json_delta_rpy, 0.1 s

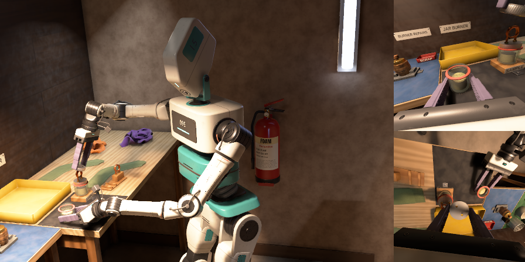R 520 -286 180, 37 -4 -93, 70 67 25, 58. L 625 -174 22, 55 -78 -31, -82 -57 0, 61. Base. Camera 954 1556 921, -46 -83 -32, -86 50 -6

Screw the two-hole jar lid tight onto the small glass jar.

{"right": {"position": {"x": 14.9, "y": 16.4, "z": -7.2}, "rotation": {"roll": -1.7, "pitch": 3.3, "yaw": 6.6}, "grip": 0.43}, "left": {"grip": 0.44}}
